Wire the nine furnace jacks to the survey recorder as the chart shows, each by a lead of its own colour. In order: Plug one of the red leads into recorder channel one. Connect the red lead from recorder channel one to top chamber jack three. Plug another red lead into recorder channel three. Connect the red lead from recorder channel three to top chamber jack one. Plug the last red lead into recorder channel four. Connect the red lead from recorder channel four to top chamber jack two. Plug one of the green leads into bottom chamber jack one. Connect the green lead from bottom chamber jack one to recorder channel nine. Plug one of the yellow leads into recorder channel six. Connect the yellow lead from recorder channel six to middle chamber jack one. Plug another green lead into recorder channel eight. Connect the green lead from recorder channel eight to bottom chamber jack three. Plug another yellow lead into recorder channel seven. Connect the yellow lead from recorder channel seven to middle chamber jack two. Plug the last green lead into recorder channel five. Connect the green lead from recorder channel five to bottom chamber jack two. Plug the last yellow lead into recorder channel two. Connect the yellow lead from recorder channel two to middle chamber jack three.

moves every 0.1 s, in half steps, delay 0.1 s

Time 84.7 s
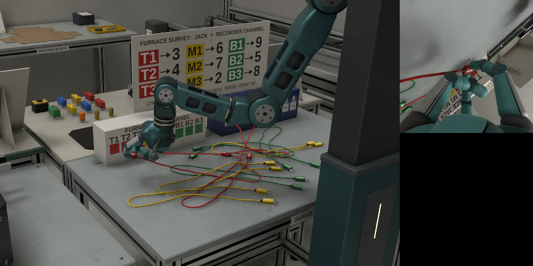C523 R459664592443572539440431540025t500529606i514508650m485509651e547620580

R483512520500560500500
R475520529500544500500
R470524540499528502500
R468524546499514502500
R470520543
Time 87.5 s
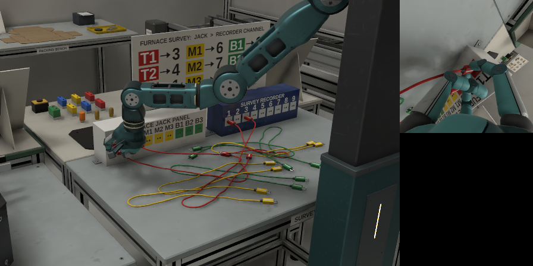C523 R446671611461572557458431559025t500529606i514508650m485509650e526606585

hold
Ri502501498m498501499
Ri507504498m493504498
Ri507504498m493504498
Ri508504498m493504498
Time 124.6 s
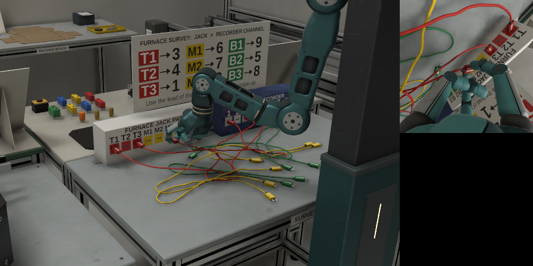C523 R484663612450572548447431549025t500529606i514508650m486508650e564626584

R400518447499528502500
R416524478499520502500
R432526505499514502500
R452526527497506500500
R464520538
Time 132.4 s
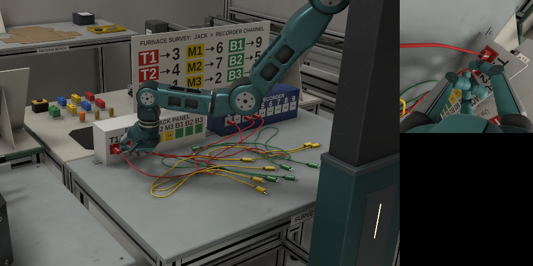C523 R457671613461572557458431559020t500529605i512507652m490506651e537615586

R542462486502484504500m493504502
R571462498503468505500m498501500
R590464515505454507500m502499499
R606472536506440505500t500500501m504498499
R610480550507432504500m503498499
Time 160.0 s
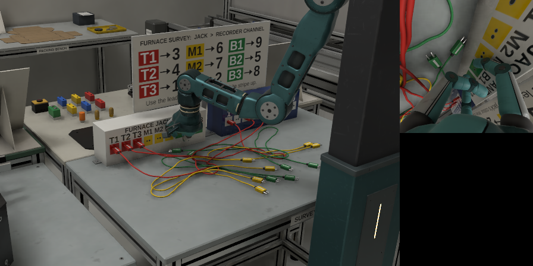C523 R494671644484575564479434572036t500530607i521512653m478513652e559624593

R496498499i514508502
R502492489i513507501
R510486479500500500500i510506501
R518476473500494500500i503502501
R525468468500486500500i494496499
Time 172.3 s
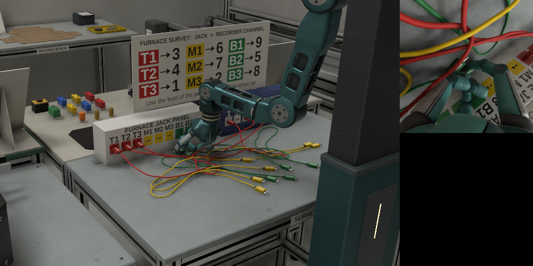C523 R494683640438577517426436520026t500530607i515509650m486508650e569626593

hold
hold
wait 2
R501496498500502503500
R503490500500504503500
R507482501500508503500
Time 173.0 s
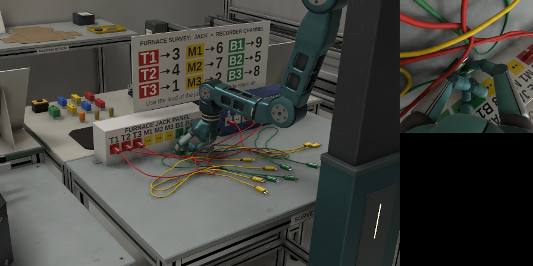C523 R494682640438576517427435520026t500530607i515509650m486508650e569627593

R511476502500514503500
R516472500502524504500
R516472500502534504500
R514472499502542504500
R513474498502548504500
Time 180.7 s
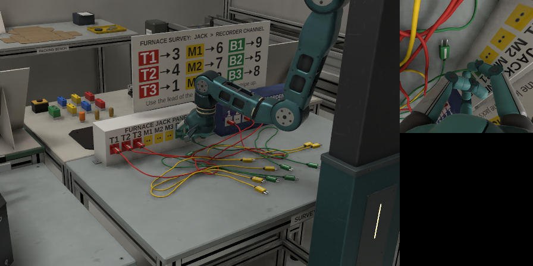C523 R497671642461573556457432559020t500529605i510506650m487507652e569627590

hold
hold
R483500520
R487498515
R495494506
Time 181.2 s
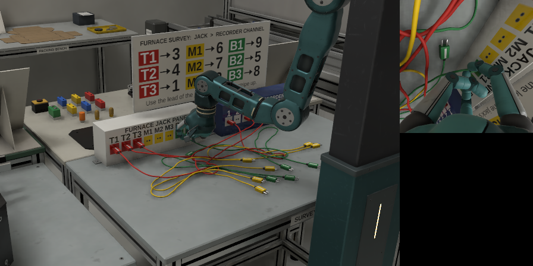C523 R498671642461573556457431559020t500529606i510506651m488507653e569627590

R502488494
R513476485500506503500t500500498i504502503m500500499
R526466480502512504500t500500499m499501500
R540468484502526504500i497498499
R548472497500540506500t500500501i497498499
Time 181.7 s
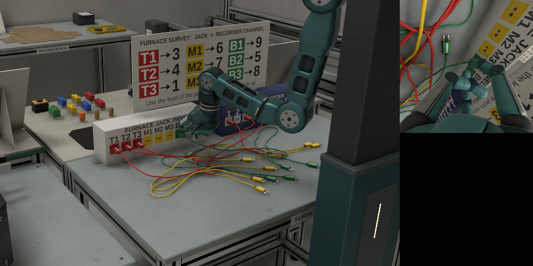C523 R502665639464571561465430562023t500529605i515508654m488507652e574628587

R553484512498554506500t500500501i498499498
R553498525495562503500t500500501
R553512530491564498500
R549520532488562495500
R539528528487552494500
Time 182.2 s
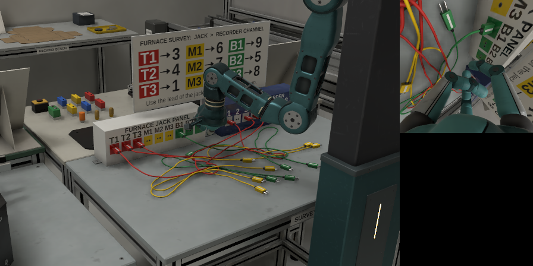C523 R517665645498574567502433574022t500529606i512507652m488507652e574628588

R529536525488538495500t500500498
R514540520493522496500
R504540517496510499500
R496530510
R496520507t500500501
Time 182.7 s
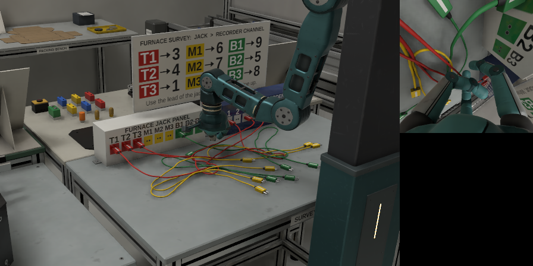C523 R521675650512578561515438577022t500529604i513507652m488507652e570627591

R497510503t500500502
hold
hold
R501504498
R501510498t500500498
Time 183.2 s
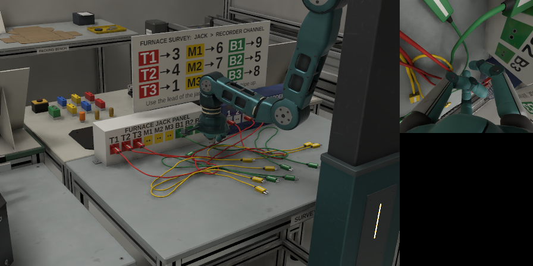C523 R521676650512578561515438577022t500529606i513507652m488507652e570627591

R501516498497500500500
R501522498494500500500
R503524500
R506522502496500502500
R512514508t500500501
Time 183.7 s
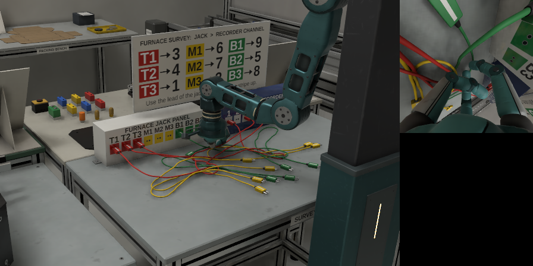C523 R521681650511580559515440579022t500530604i513507652m488507652e571627591

R519508514t500500502
R523504520
R524502524
R525502527i499500500m497502502
R525502527t500500498i499499501m496502503
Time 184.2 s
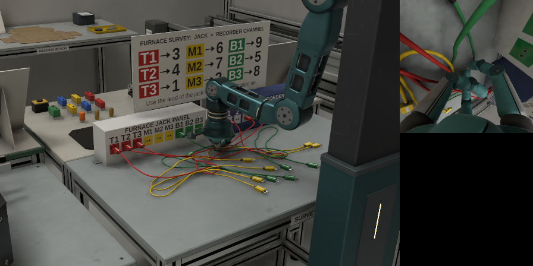C523 R526682655511581558515441579021t500529606i512507652m489506652e572627592

R526502525m494503504
R526502525m494503503
R526504525
R526504525i500500499m498501500
R526504522t500500501m501499498
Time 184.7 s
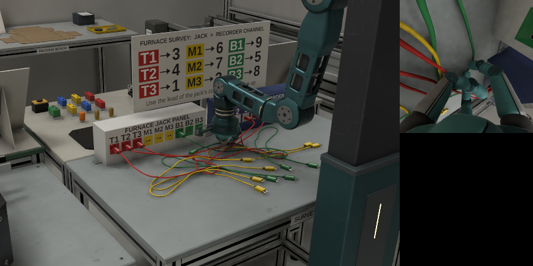C523 R532682660511581558515441579024t500530604i512507653m484509655e573627593

R526502522i501501498m505497496
R524502521t500500502i502501499m506497496
R524502521i501500501m501500500
R521500518m498501503
R522500517
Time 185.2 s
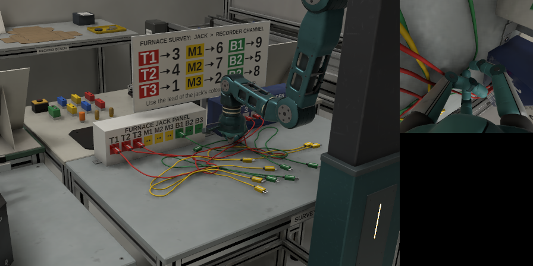C523 R538682666511581558515441579020t500529607i512507652m490506651e575627594

R518502513t500500498i499499501m495503504
R513502509t500499497m492504504
Rm490506505
Rm488507505
R504504501t500500501i501500500m489506503
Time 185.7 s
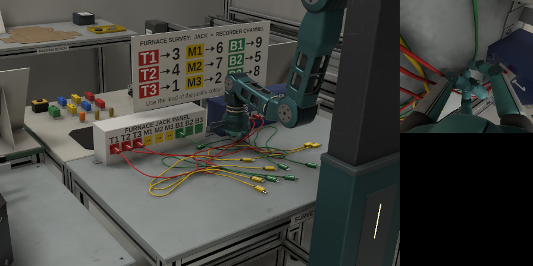C523 R540682667511581558515441579022t500529604i511507653m486508654e575627594

R504504501m492505501
Rt500501502i501501499m497502498
Rm502499497
Rt500500502i502501500m504498499
Rt500500501m503498500
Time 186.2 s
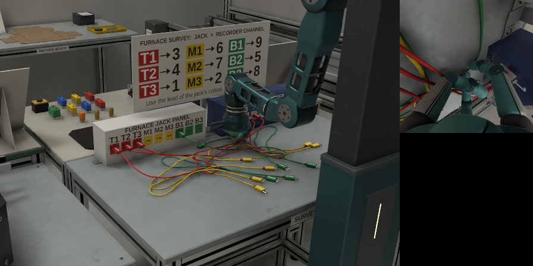C523 R541682668511581558515441579024t500530606i512507652m486508652e575627594

hold
Ri500500501
R498498499
R497494495i499499500m501500500
R491486489500498500500t500500499i498499499
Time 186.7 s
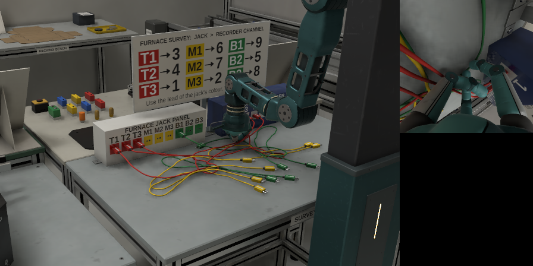C523 R541682667511581558515441579022t500530607i513508653m488507652e575627594

R486480485500496500500
R482474481503488500500
R477470478503480500500
R473470476504470498500t500500501
R467474480506464500500
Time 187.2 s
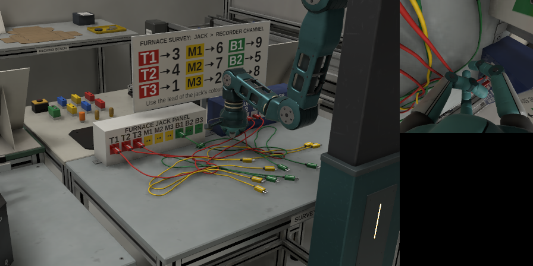C523 R535675662504579561504439579021t500529606i512507652m488507652e576628591

R462484486506452500500t500500498
R458492493504444501500t500499497
R457500497504438501500
R457502500503438503500
R465502501503448503500t500500501
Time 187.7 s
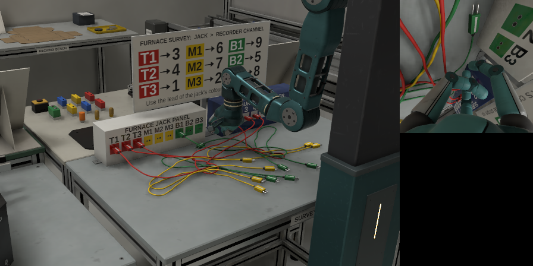C523 R524673660473577558467436569021t500529604i512507652m488507652e577628590

R475502502502462501500
R487502499502480501500t500501501
Rt500501502
hold
Rt500500501
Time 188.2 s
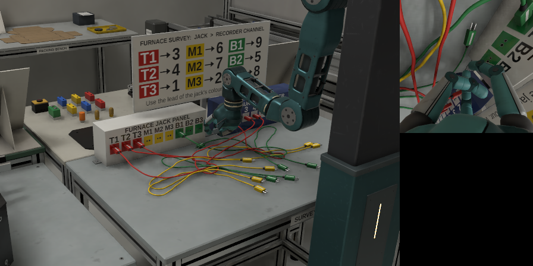C523 R520673660463576553456435562021t500530606i512507652m488507652e576628590

Rt500499498
R502502507498500499500
R504504514
R507508525497500497500
R508512533497500497500
R508516536497500497500
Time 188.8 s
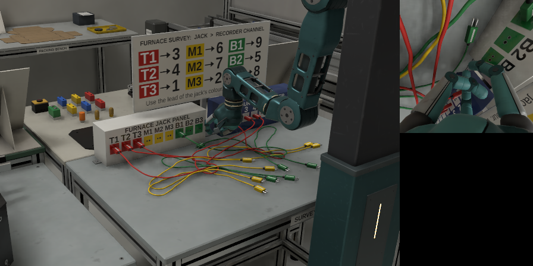C523 R521674664463577552455436563021t500529604i512507652m488507652e575627594

R505520531497500497500t500501501
R502522523t500501502
R499524513
R500524506
R501520498t500499498
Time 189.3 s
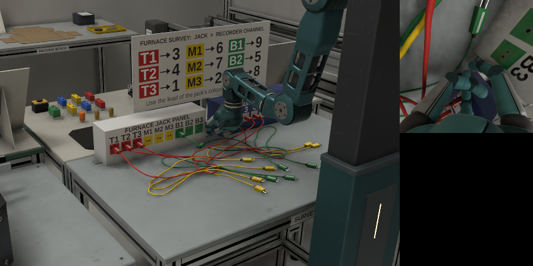C523 R522680670464578551455438564021t500530606i512507652m488507652e573626598

R505512491
R509508484
R513502479i501500500
R514502475i501500501m499500500
R515502473t500500501
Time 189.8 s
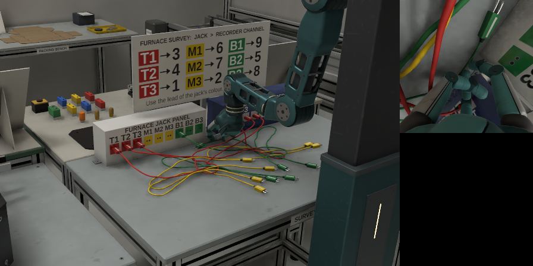C523 R524682667464578551455438564021t500529604i512507652m488507652e575627594

R514502475
R515502473t500501502
R515504473i498499500
R517504475i497498499
R518502476i496497498
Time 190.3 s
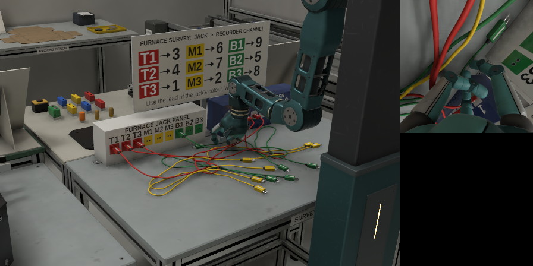C523 R528682661464578551455437564023t500530606i514508654m488507652e579628588

R517500480i495497496
R513496485i495497496
R505486491i498499498
R500476494i502501501
R495468496i503502502
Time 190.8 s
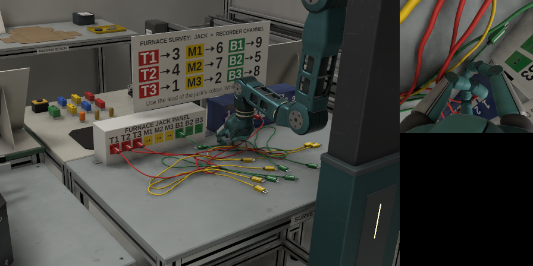C523 R531680657465578551455438564020t500530606i509505650m487507652e581629585

R492462493i503502502
R492464493
R495474496t500499498
R498486499
Rt500499498
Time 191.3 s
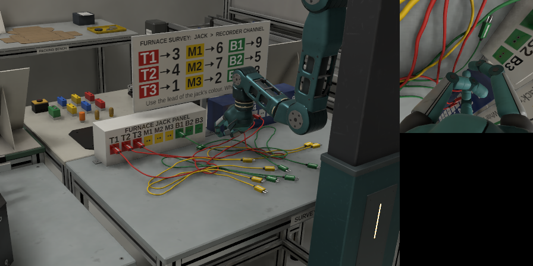C523 R529672656465578551455438564022t500529605i512507652m487507652e581629586

hold
hold
Rt500500501i508505499m492504499
Rt500501502
Rt500501502i509505500m491505500
Rt500501502i512507502m489506501
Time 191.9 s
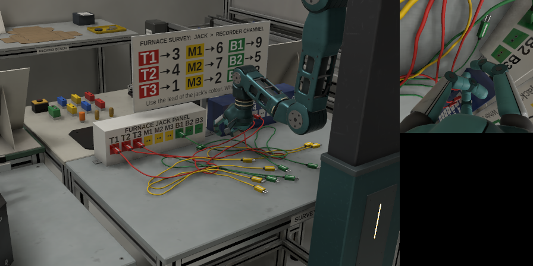C523 R529672656465578551455438564029t500529605i517510651m483510651e581628586

Rt500500501m491505501
hold
hold
hold
hold
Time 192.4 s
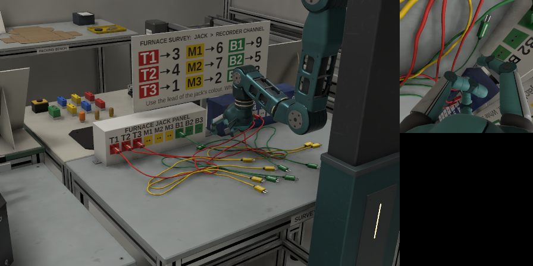C523 R529672656465578551455438564047t500529607i529516653m472516653e581628586

R496500499500488500500
R492500501500476500500
R486502501502458501500
R482504503503442503500
R480506501503432503500
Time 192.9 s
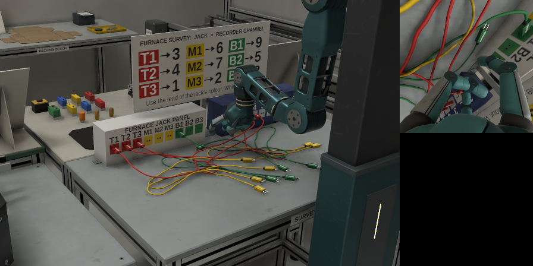C523 R527672655454578543442437552047t500529607i529517653m471516653e580628587

R477504502500430503500
R475504502500432503500
R473506503500434503500
R473510500502446501500
R474514496502462501500
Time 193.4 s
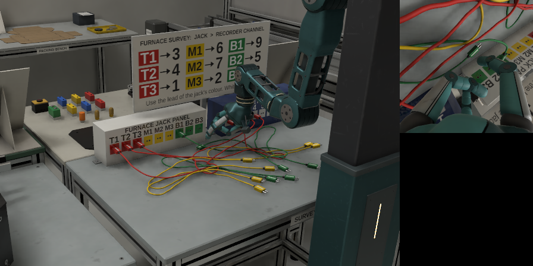C523 R520674655436576509425435511047t500529607i529517653m471517653e577628594

R475518489502480501500
R475522486500492500500
R478522486
R482522490
R487522491
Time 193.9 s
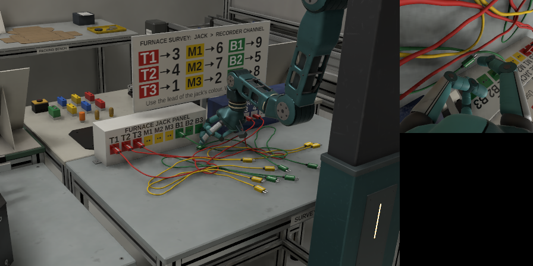C523 R514679652435576501424435501047t500529607i529517653m472516653e574627597

R491520495
R493514496
R496508499
R498504499
Rm498501500
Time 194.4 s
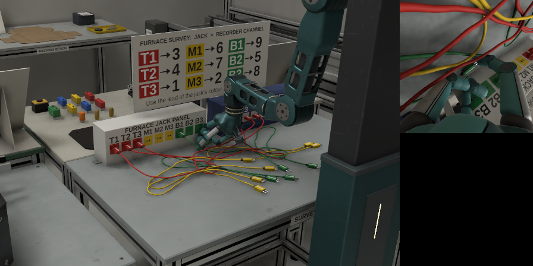C523 R512683651435576501424435501047t500529607i529517653m472516652e574627596

hold
hold
R500500500500512500500
R500500497500526500500m498501501
R498500493500546500500
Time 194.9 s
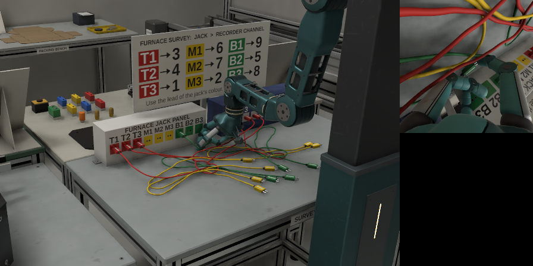C523 R512683651435576507425435507048t500529607i529517653m471517652e575627595

R495500490500562500500m500500501
R494500489500572500500m501499500
R494500489502574501500
R494502492502574501500
R492500493500572503500
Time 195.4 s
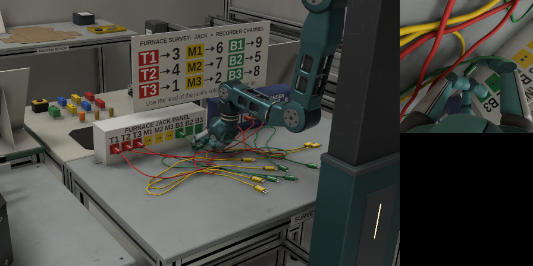C523 R511683650450575543442434548048t500529607i529517653m471517653e577628588

R494500495499556502500
R495500496500538500500
R497502500500520500500
hold
Ri500500499
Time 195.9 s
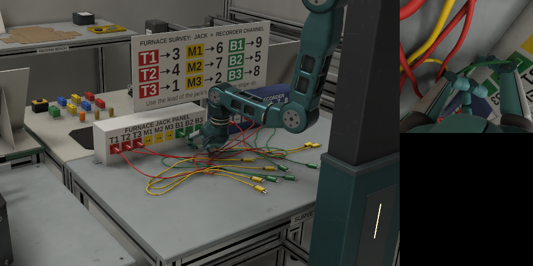C523 R511683649465575556460434563048t500530606i529517653m471517653e576628588

hold
hold
R500500500
R500498500498496499500
R502498501498488499500
R505498504500472500500
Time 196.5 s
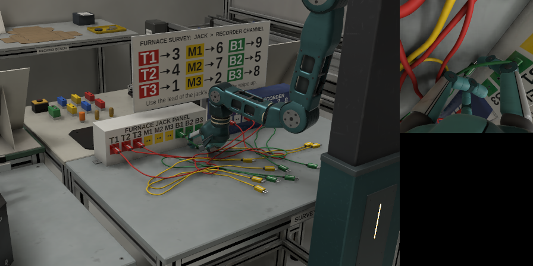C523 R511683649463576554457435562047t500530606i528516652m471517653e576628588

R509498505500454500500
R512498508500440500500i500500501
R511498509500434500500
R509500511500430500500
R505502512500430500500
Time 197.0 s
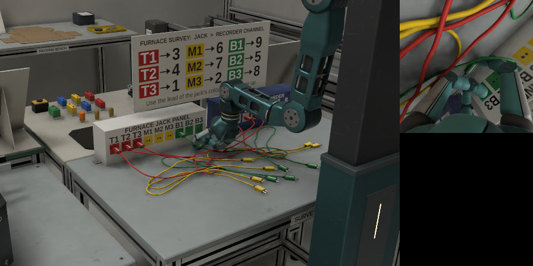C523 R512682651441576529432435534047t500529606i529517653m471517653e577628590

R502502513500440500500
R502502510501456498500
R502502504501474498500
hold
R500500500500498500500m500500499
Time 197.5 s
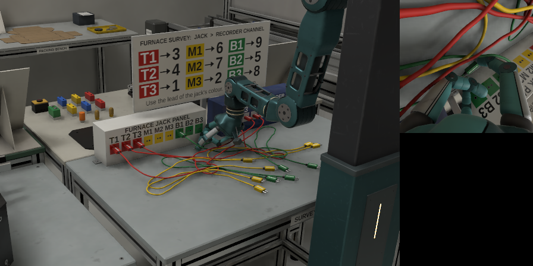C523 R513683652435576508425435509047t500529607i529517653m471517653e575627595

hold
hold
R501500498500492500500
R503500497500482503500m500500501
R507500495500466503500
R508500494500452503500
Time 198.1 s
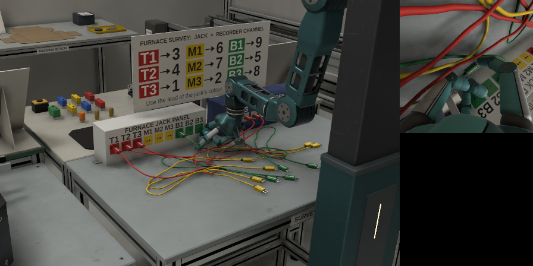C523 R513683651434575502425434503047t500529607i529517653m471517653e574627596

R509500492499446502500
R507500492500446500500
R505500494500456500500
R504500495500468500500
R503500497500484500500
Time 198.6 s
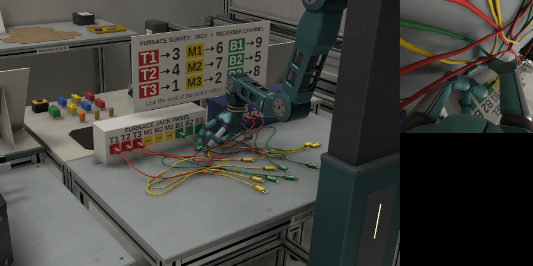C523 R515683649438574474431433471047t500529607i528516653m471517653e572625602

R501500498
hold
hold
hold
R497500497500490500500
R495500496500476500500
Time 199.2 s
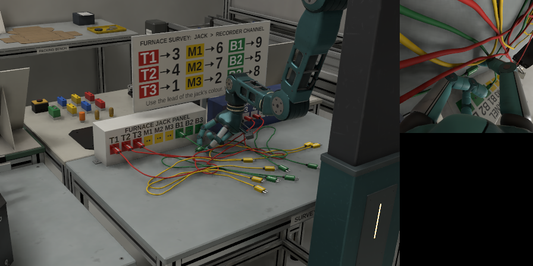C523 R515683649440574471433433468047t500529607i528516653m471517653e571625603

R491500498500460500500
R490500496500450500500
R490500496500454500500
R494500498500468500500
R497500497500484500500
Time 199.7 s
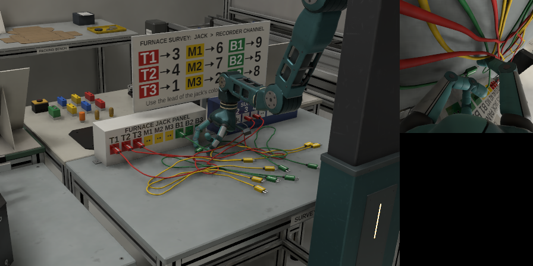C523 R513683647453574452448433447046t500529607i528516653m472516653e566622610

R498498499500494500500
hold
hold
R498502499
R497502497
